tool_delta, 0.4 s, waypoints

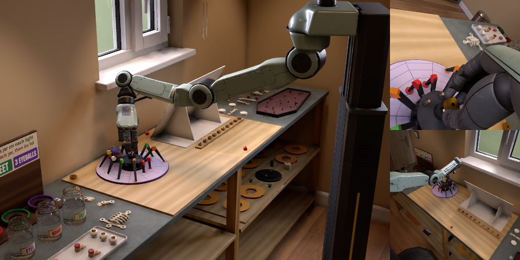R -242 875 2005, 0 100 -1, 6 -1 -100, 17, tips 19 37 148, 31 72 150, 8 75 149, -13 51 67. Base. Camera 979, 0 37 93, 100 -1 0

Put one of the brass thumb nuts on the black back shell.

R498500500502500500486t502514496i499493498m500493498r500500500 B500500499
